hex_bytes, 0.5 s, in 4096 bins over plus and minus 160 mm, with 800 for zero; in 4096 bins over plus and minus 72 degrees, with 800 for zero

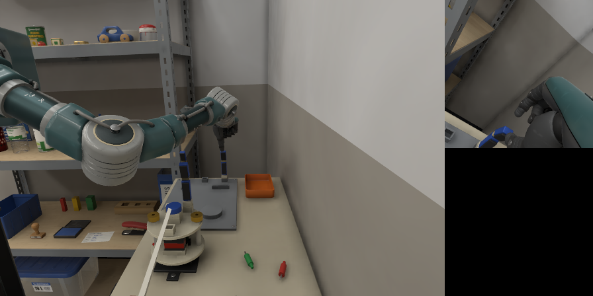R -11 255 860, 2 96 30, 6 -30 95, 14, tips 15 27 124, 15 68 126, 6 43 74, -10 40 66, -21 39 60. Base. Camera 397, -1 30 95, 100 4 0

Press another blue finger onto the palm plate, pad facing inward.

7EF7B48D77FB7F57FCDB0800800800800800800800800800800800800800800800800800800
